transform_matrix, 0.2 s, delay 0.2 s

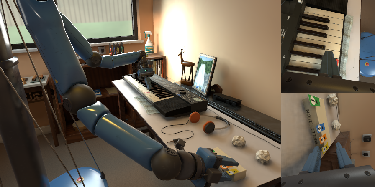R 543 -566 45, 92 -1 -39, 39 0 92, 40. L 595 171 87, 0 -57 -82, -100 0 0, 0. Base. Camera 160 -921 462, 30 89 -33, 94 -34 -5
right matrix: 0.003 0.390 0.921 0.543 1.000 0.004 -0.005 -0.566 -0.006 0.921 -0.390 0.045; gripper: 0.040
left matrix: -0.005 -1.000 0.002 0.595 -0.818 0.003 -0.575 0.171 0.575 -0.004 -0.818 0.087; gripper: 0.000
base: 0.000 0.000 0.000

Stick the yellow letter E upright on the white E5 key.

right matrix: 0.004 0.390 0.921 0.543 1.000 0.004 -0.006 -0.566 -0.006 0.921 -0.390 0.045; gripper: 0.000
